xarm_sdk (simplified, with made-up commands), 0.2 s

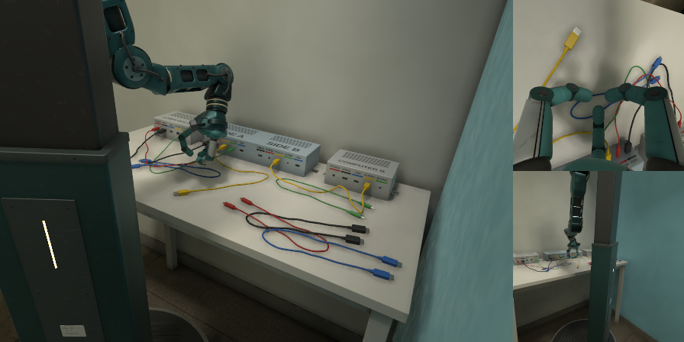R 247 -189 71, 1 41 -91, 86 46 22, 22, tips 0 -19 137, 17 10 137, -17 10 137. Base. Camera -635 -320 454, 90 -5 -43, -3 -100 5
arm.set_servo_cartesian([246.6, -189.2, 70.7, 166.4, -20.6, 123.1])
arm.set_gripper_position(125)
arm.move_thumb(0.0, -19.2, 137.0)
arm.move_index(16.8, 9.7, 136.5)
arm.move_middle(-16.5, 9.5, 136.7)
base.move(0.0, 0.0, 0.0)

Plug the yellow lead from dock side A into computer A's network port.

arm.set_servo_cartesian([223.8, -181.2, 70.5, 167.2, -20.2, 142.1])
arm.set_gripper_position(127)
arm.move_thumb(0.0, -19.5, 136.9)
arm.move_index(17.2, 9.8, 136.6)
arm.move_middle(-16.6, 10.0, 136.7)
